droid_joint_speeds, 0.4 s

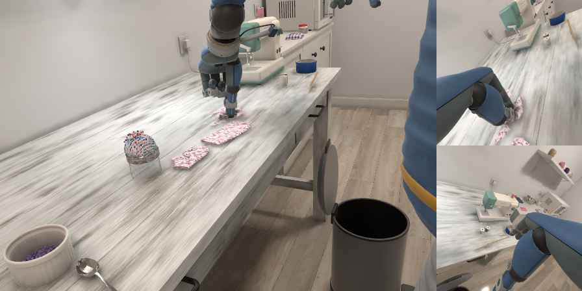R joints 139 5 10 97 -65 -12 62, 793 -225 1051, 0 0 -100, 100 0 0, 154, tips 26 -17 196, 37 167 198, 7 168 200, -22 168 194. L joints 114 -7 -2 91 0 15 7, 787 218 789, 0 0 -100, -100 0 0, 0, tips 27 -59 199, 30 -84 200, 11 -69 113, -18 -65 99. Torso joints 298. Camera -201 527 1113, 89 -24 -40, -30 -95 -10

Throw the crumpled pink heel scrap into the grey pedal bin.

[0.00, 0.00, 0.00, 0.01, 0.00, 0.00, 0.00, 0.00, 0.000, 0.000, 0.000, 0.000, 0.000, 0.000, 0.000, 0.000, 0.000, 0.000, 0.000, 0.000, 0.26, 0.04, 0.03, 0.15, -0.03, -0.11, -0.01, 1.00, 0.000, 0.000, 0.000, 0.000, 0.000, 0.000, 0.000, 0.000, -0.016, 0.000, -0.004, -0.013, 0.000]
